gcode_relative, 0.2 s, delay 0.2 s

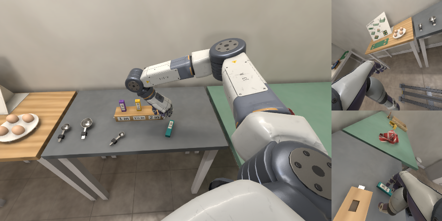R 511 -330 80, 11 -2 -99, -73 -68 -6, 32, tips 15 14 124, 15 80 125, 6 43 74, -10 40 66, -21 39 60. L 342 516 256, 0 0 -100, -100 0 0, 96, tips 15 12 123, 21 -106 124, 4 -106 125, -13 -107 122, -28 -104 102. Base. Head -37 45. Camera 115 -49 585, 56 -43 -71, -60 -80 0

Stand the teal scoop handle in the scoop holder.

T1 G91 G1 X-9.5 Y-8.8 Z-5.1 A4.8 B5.5 C-1.1 S32.4
